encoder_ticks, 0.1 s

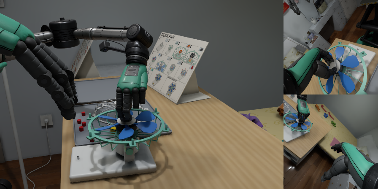R joints 107 79 -51 126 -80 89 -154, 420 -239 321, 0 0 -100, 91 42 0, 96, tips 15 -12 123, 21 106 124, 4 106 125, -13 107 122, -28 104 102. L joints 110 51 -92 90 127 -74 -66, 523 139 146, 1 -1 -100, 19 98 -1, 17, tips 19 -30 124, 23 -65 125, 5 -60 124, -10 -42 56, -22 -42 51. Torso joints 159. Base. Camera 574 -510 442, -2 94 -34, 100 2 -1
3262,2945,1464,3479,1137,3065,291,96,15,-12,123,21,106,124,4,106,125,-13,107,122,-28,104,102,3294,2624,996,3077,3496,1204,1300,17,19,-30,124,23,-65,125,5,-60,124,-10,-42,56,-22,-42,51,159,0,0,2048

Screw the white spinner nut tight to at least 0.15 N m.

3263,2944,1465,3480,1137,3066,293,96,15,-12,123,21,106,124,4,106,125,-13,107,122,-28,104,102,3291,2649,1002,3111,3470,1241,1366,0,15,-58,113,22,-49,120,5,-53,120,-11,-42,56,-21,-41,51,159,0,0,2049
